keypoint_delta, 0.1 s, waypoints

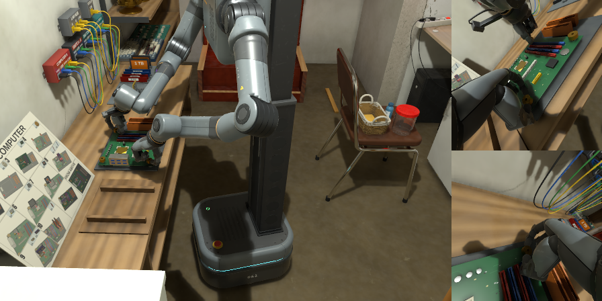R -437 842 1262, 0 100 0, -65 0 76, 8, tips 16 29 107, 25 62 109, 6 44 67, -13 40 59. L -279 843 1060, -1 100 -1, 91 0 -42, 8, tips 17 -29 107, 25 -63 109, 6 -44 67, -13 -40 58. Base. Camera 872, 0 60 80, 100 0 0

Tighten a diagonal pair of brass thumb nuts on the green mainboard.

R501500501505499500494499501t500500500i500501500m500500500r500500500 L500499501507500501496500498t499501500i500498500m500500500r500499500 B500500500
